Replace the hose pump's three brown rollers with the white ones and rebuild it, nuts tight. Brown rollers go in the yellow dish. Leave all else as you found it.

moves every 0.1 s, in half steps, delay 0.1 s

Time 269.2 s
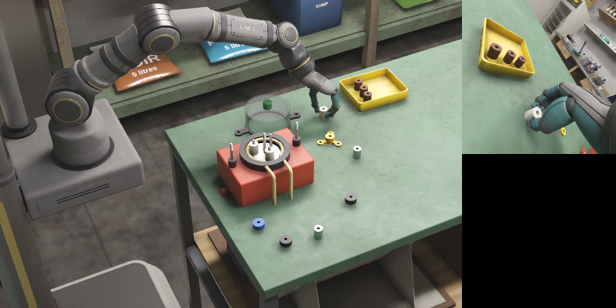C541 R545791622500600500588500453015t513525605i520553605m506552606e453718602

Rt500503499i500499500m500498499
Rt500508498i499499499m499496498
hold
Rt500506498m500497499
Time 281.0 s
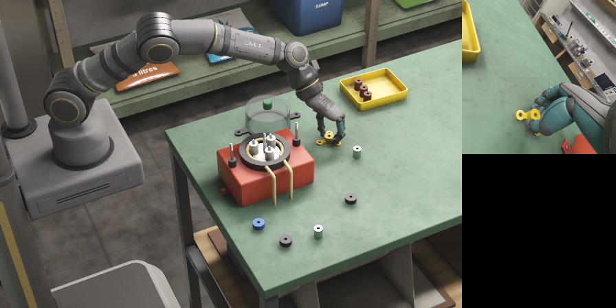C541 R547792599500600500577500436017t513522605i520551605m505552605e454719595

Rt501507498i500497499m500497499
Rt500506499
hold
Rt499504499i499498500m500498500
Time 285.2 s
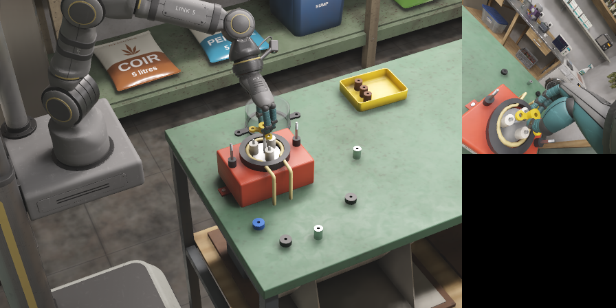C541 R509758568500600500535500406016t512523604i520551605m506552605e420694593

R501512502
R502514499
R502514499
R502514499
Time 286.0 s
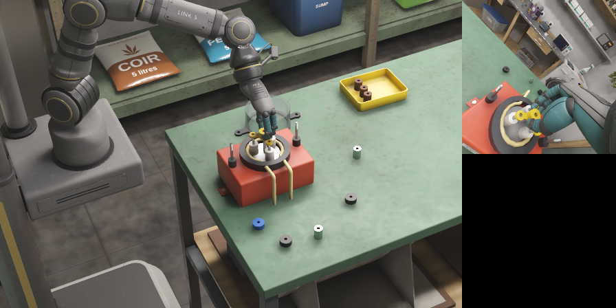C541 R509763568500600500535500406016t512523604i520551605m506552605e421694593

R501514502
R501514502
R500512500
R502512499
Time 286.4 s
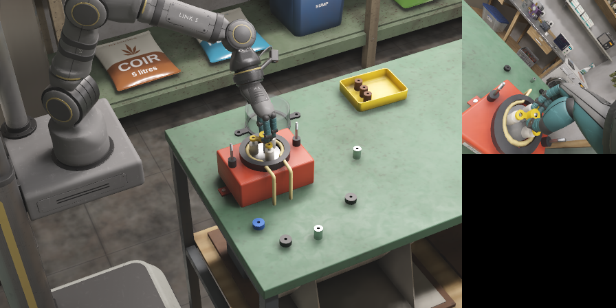C541 R509765568500600500535500406016t513523605i520551605m505552605e422695592

R502512499
R500512500
R500508500
hold
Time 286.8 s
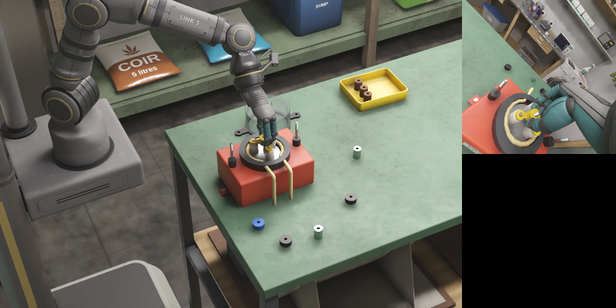C541 R509767568500600500535500406016t513523605i520551605m505552605e422695592

hold
hold
Rt500502500i500499500m500499500
Rt500499500i500499500m500499500
Ri500501500m500501500
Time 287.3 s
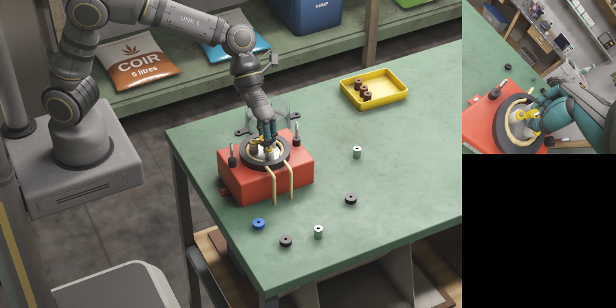C541 R509767568500600500535500406017t513523605i520551605m505552605e422695592

Rt500498500i500502500m500502500
Rt500498500i500503500m500503500
Rt500497500i500503500m500503500
Rt500499500i500503500m500503500
Rm500503500
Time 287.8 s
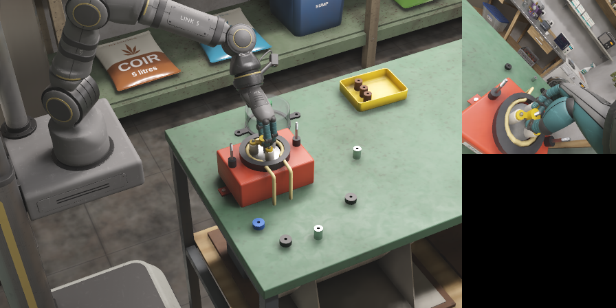C541 R509767568500600500535500406023t512519605i520554605m505555605e422695592

Ri500501500
hold
R502490499
R502472499
R501456494500496500500t500496500i500506500m500504501
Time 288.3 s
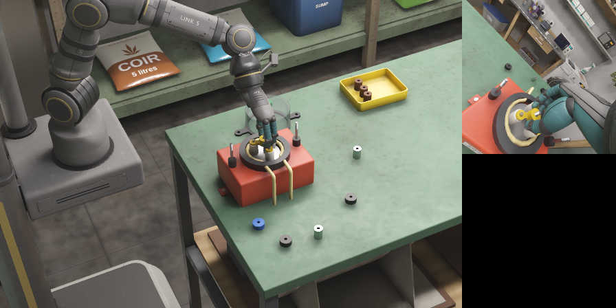C541 R509766568500600500535500406024t512520605i520555605m505557605e422695592

R499446486500492500500t500497500
R493460462500486500500m500503500
R491490433500480500500
R486522407500478500500
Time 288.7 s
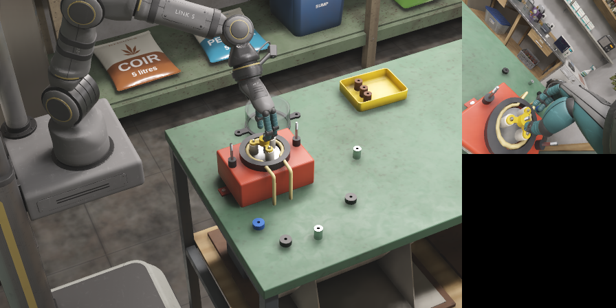C541 R508759563500600500541500409031t512517605i520561605m505561605e419694592

R485550393500478500500t500500499
R484568388500480500500
R484582388500480500500
R485588395500482500500
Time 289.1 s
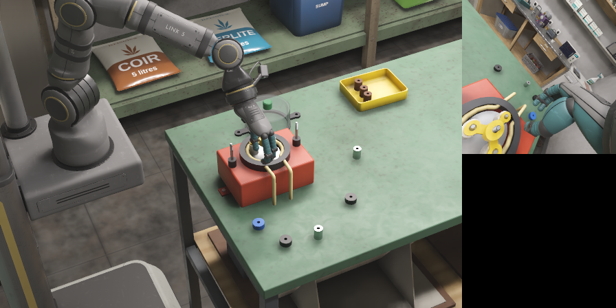C541 R506769545500600500552500415031t512517604i520561605m505561605e420694588

R486590404500480500500e525520448
R488584423500482500500
R491572446500482500500
R495550468
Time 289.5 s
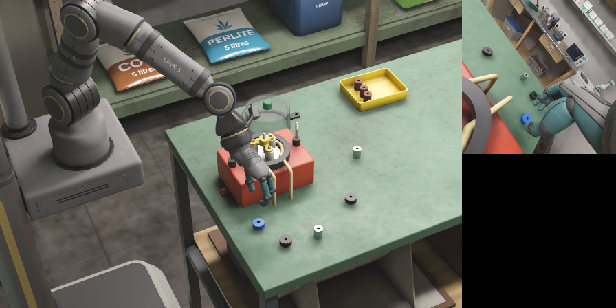C541 R504781533499600500560501420032t512517604i520561605m505561605e424697581

R499528486499492498500
hold
hold
hold
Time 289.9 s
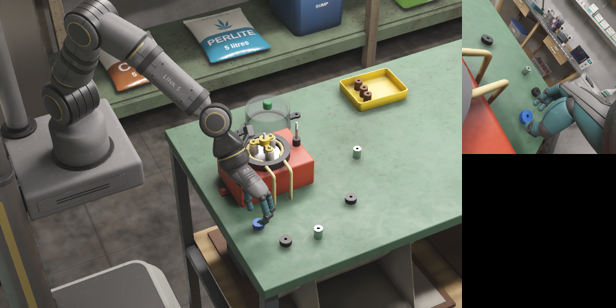C541 R503786530500600500563500423032t512517604i520561605m505561605e425698579

hold
R501516502
R503532500
R503542500
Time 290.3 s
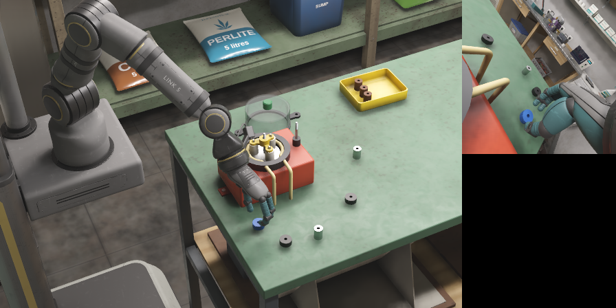C541 R503788530500600500563500423032t512517604i520561605m505561605e426699579

R502542499
R501530502
hold
hold
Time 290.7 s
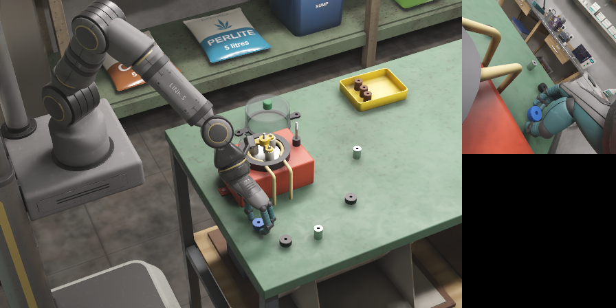C541 R504793530500600500563500423032t512517604i520561605m505561605e429700578

R500502500t500502500i500497500m501498500
Rt500504500i500495500m501495500
hold
Rt500504500i500494500m500495500
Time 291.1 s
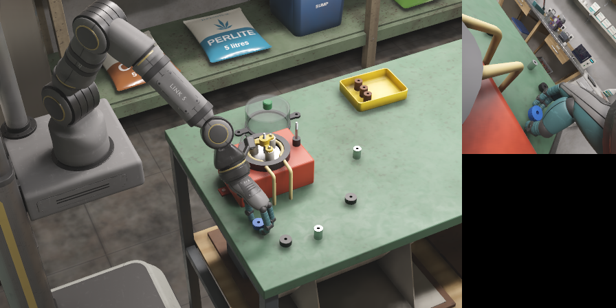C541 R504794530500600500563500423024t513520604i520558606m506556605e429700578

Rt500503500i500494500m500495500
Rt500503500i500494499m500495500
Rt500498501i499493500m499500500
Rt500501500i499498500m500499500
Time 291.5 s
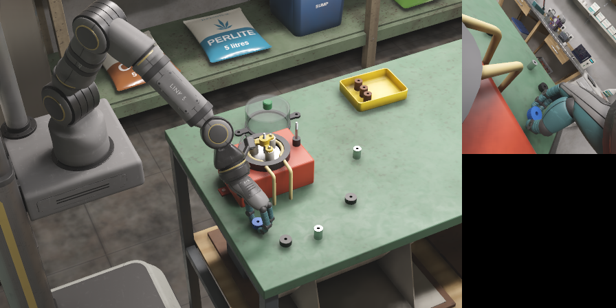C541 R504793530500600500563500423020t512521605i521553606m506554606e429700578

Rt501506499i499498499m500497499
Rt501510497i499497498m500496498
Rt501509498
Ri500496499m500496499
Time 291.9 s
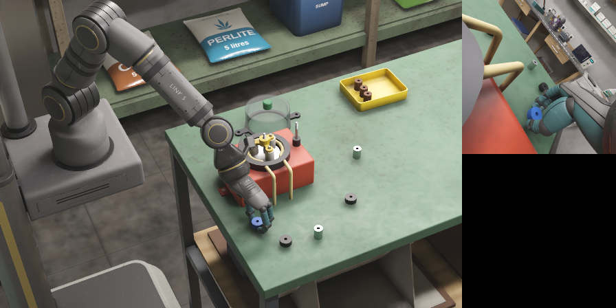C541 R503794530500600500563500423019t513522604i520553605m506553605e429700578

hold
hold
R501482502500498500500
R502462503500496500500
